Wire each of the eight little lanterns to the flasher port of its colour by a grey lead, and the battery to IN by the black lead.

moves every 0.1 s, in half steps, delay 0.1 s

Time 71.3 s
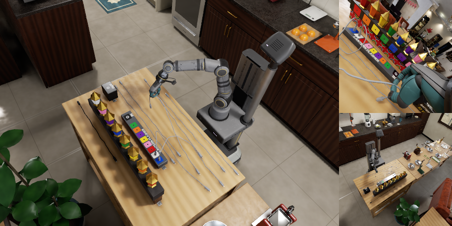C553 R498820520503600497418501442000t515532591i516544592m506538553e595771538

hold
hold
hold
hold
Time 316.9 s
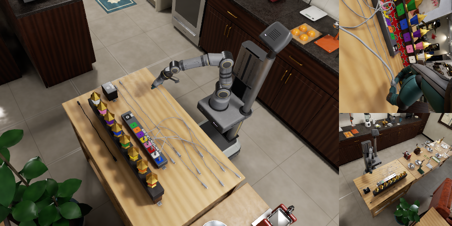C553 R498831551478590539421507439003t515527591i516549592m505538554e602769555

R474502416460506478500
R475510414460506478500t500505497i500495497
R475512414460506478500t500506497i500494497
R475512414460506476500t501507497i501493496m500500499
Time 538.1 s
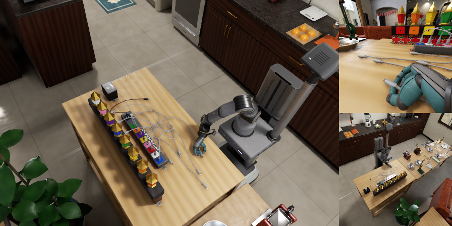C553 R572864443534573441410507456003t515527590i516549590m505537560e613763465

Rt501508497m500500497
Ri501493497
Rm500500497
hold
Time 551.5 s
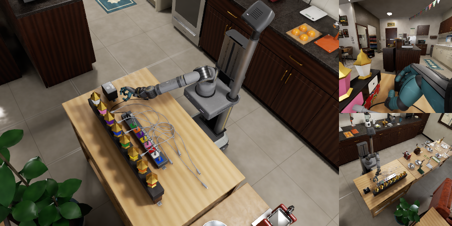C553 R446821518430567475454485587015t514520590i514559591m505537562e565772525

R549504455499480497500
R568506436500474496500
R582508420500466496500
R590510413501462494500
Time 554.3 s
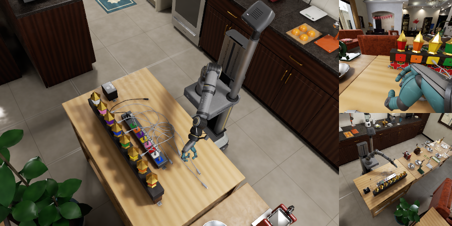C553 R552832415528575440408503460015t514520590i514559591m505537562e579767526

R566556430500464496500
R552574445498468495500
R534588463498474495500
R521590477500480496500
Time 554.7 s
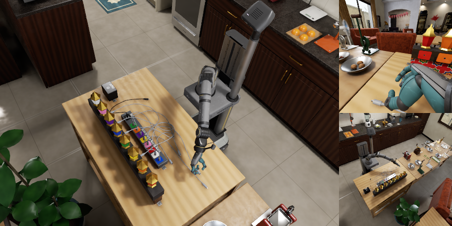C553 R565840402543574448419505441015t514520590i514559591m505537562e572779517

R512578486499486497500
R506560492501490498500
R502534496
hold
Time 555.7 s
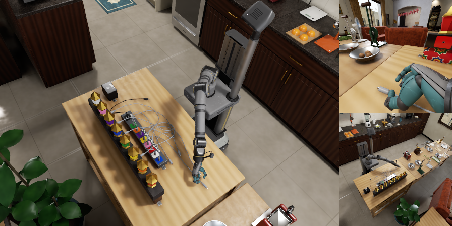C553 R569856398550573453426508433015t514520590i514559591m505537562e567792512

R523532480498502499500t500503499i500497499m500500499
R525538477t500501500i500499500m500499500
R520538483t500503499i500497499m500500499
R509530491t500500501i500500501m500500501
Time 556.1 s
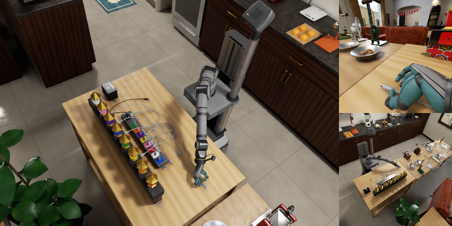C553 R572860395550573453426507433013t514522590i514557591m505536562e570796510

R501518498
Rm500500501
hold
hold
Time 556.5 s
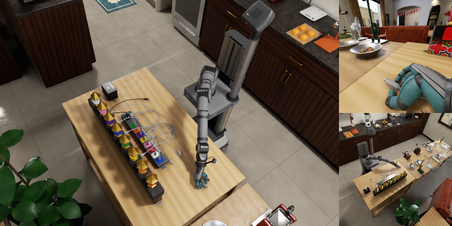C553 R573864394550573452426507433012t514522591i514557592m505536562e571800508

Rt500503500i500497500
Rt501505500i501495500
hold
Ri500495500
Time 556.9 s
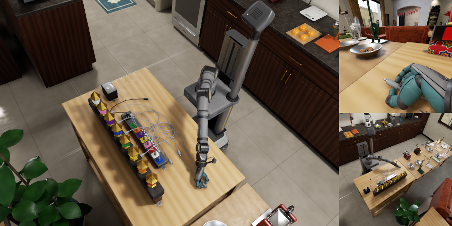C553 R573864394549573452426507433008t514525591i515554592m505536562e571800508

Ri500495500
Rt500501500i501495500
Rt500502500i500500499
Rt500500499i501498499
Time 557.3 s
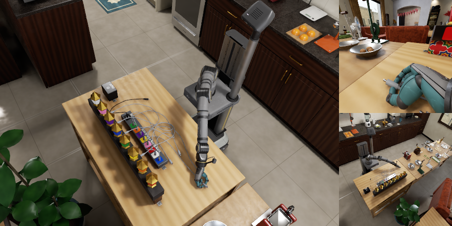C553 R573864394549573452426507433004t515527591i515549592m505536562e571800508

Rt500503497i500495497m500500499
Rt500506496i501492496m500500497
Ri501492496
Ri501493497m500500497
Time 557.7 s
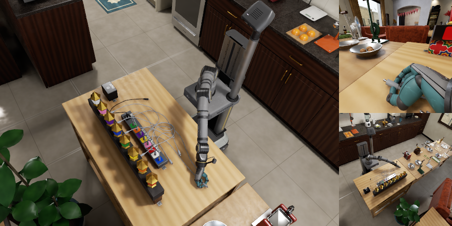C553 R574864394550573452426507433003t515527590i515548591m505536560e571800508

Rt501505498i501495498m500500497
hold
Rt501504499i501496499m500500497
Rt500503499i500497499
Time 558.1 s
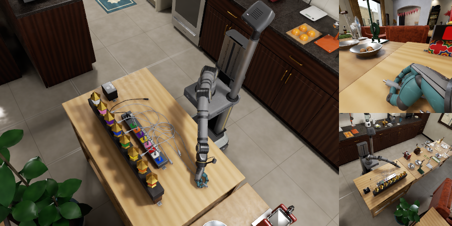C553 R574864394550573452426507433002t515527590i516548591m505536557e571800508

hold
R499486502500502500500t500504499m500501499
R496472503m500501499
R487446512499506502500
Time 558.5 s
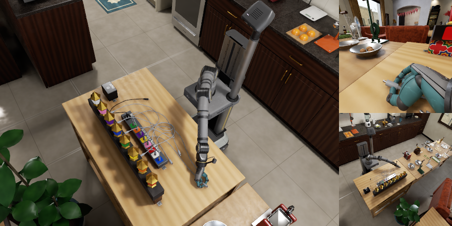C553 R573864394549573452425507434003t515527590i515548592m505537554e571800508

R474426525500510504500
R463406538500516504500e506408537
R454392547500518504500e508402547
R450384551500520504500t501504498i501496498e509404554
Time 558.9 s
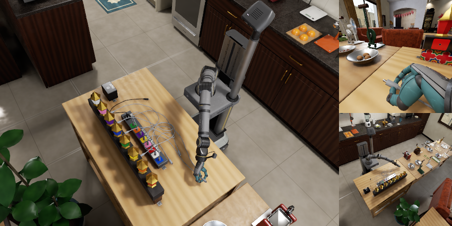C553 R569851398545573449421505439003t515527590i515548592m505537554e573789511

R445384556502522505500t501505498i501495498m500500499e513410558
R440392562501524507500t501506497i501494497e515418559
R430402568501526507500t501507497i501493496
R421418577501528507500t501508497i501492496
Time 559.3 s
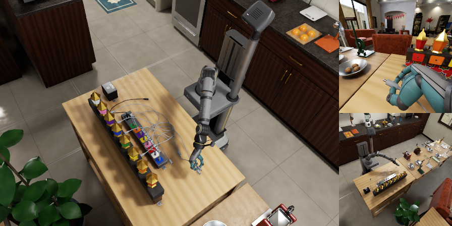C553 R560832407535575444414503449003t515527590i515548592m505537553e575774521

R414434582501530507500t501509496i502492495
R409456589503532508500
R404472593502534510500
R403486597502534510500
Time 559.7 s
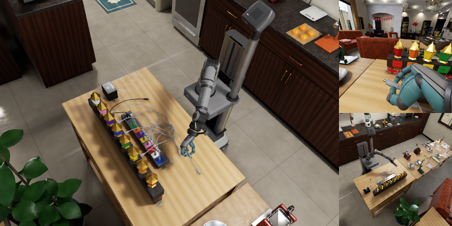C553 R545822421522576439406499465002t515528590i516548591m505537553e578763531

R401494596500532509500
R402498594501532507500
R402500594501532507500
R402498594503534508500t501507497i500493496
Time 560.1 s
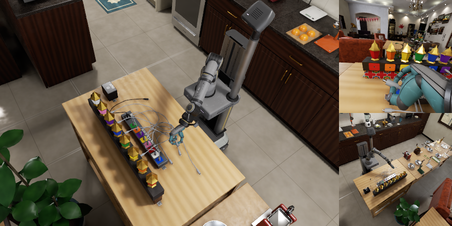C553 R528821437506577437402494484002t515528590i517548591m505537553e582758538

R401498596503532508500t501506498i500494497
R401500596502532510500t501505498e498492517
R402500594500532509500t501503499i500497499e496494513
R400500593500534509500e495498506
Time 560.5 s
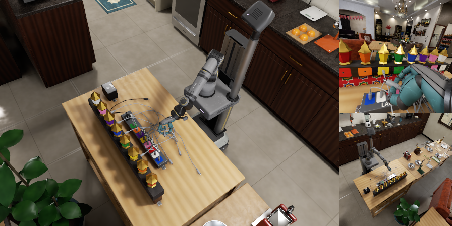C553 R511820453490578438401489502003t515527590i516548592m505537553e583756542

R400500593501534507500
R400500593503534508500i501496498
R400498593502532510500
R400498593502532510500
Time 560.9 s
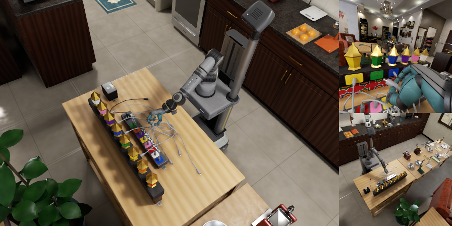C553 R494820468475577441404484521003t516527590i515548592m505537553e582756542

R402498594500532509500
R402500594500534509500
R400500593500534509500
R401500591502532510500
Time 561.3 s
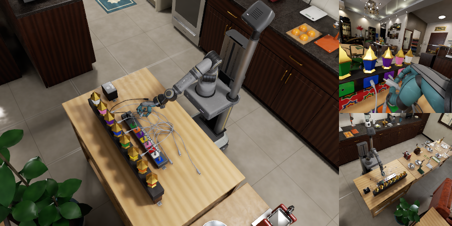C553 R477820484460575448410479539003t516527590i516548592m505537553e579758540

R401498591501532507500
R401498591500532509500
R400498593500532509500
R400500593502532510500
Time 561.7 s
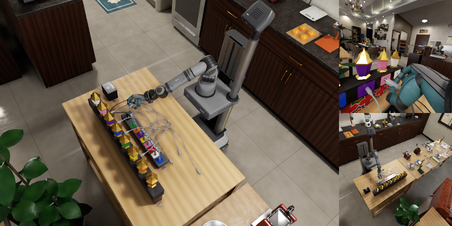C553 R460820500447573457420475555003t516527590i516548592m505537553e574761535

R400498593502534510500
R401500591500534509500
R400502589500532509500
R404518575501528507500
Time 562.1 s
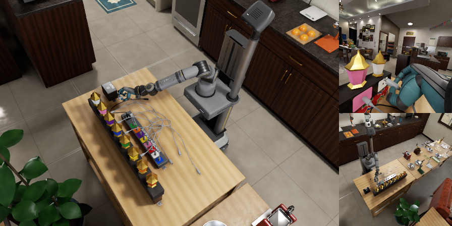C553 R442820516436570468434471569003t516527590i516548592m505537553e564768532

R412536559501524507500
R430556532500516504500i501495497
R448568510t500505498
R464570496499504502500t500504499
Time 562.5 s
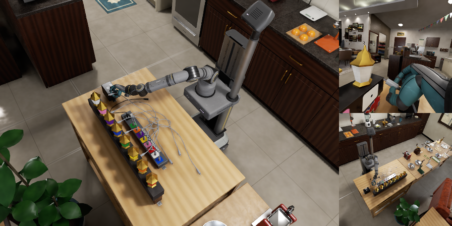C553 R429825525431568477444469576003t516527590i516548592m505537553e551777531

R472568488t500503499i500496498
R478558487
R483548489
R488532492
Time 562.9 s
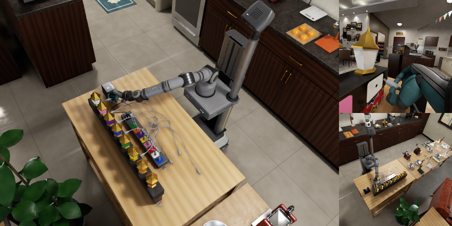C553 R423838524430568478445469578003t516527590i515548592m505537553e545788528

R494518495
R496508498
hold
hold
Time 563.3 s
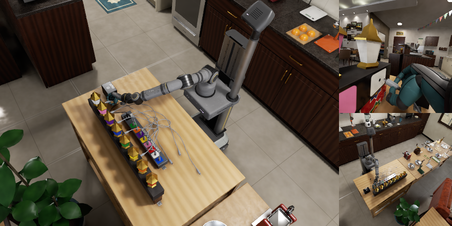C553 R422841523430568478445468578003t516527590i515548592m505537553e543791528

hold
R497500501504500497500
R496502500504500496500
R494502499505500494500
R492504498504500491500
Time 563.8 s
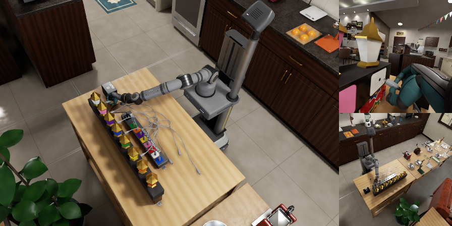C553 R422841523431569479445468577003t516527590i515548592m505537553e542792528

R492504498505500489500
R490502497505500489500
R490502497
R489500495
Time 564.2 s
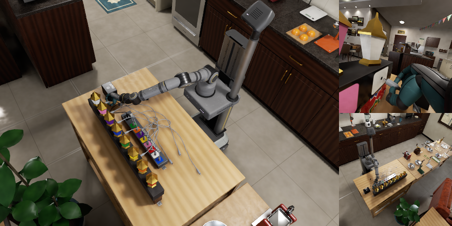C553 R421842522434573481443469576003t516527590i515548592m505537553e539792532

R491498496
R494494495
R497492496
R498490495t500504499
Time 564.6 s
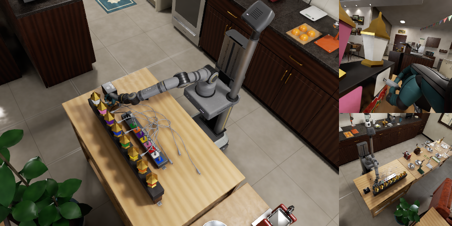C553 R419842522436574482443469576003t516527590i515548592m505537553e538793533

Rt500505499i501495497
Rt500506498i501494496
R498498499t501507497i502493496
Rt501508497i501492496
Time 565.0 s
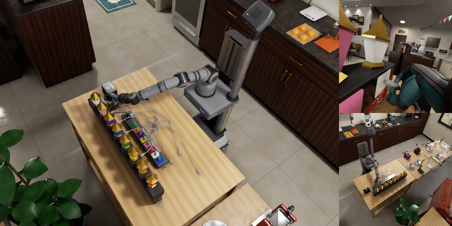C553 R419841521435574482443469576003t515527590i515548591m505537553e538793533

Rt501509496
Ri501492496
Rt501512495i502490494
R501498498504508497500t503520489i504482487m500500501
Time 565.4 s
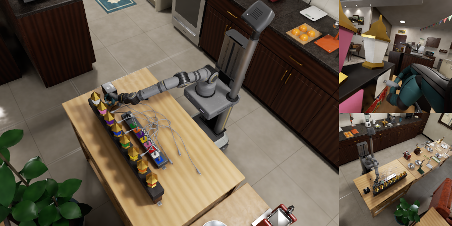C553 R419841521435574482443469576003t515527590i515547591m505537553e538793533

R502500496504516496500t504526482i506477480
Ri505477479
R499500497502510496500t505526482i506476479m500500499
R496498498500508500500
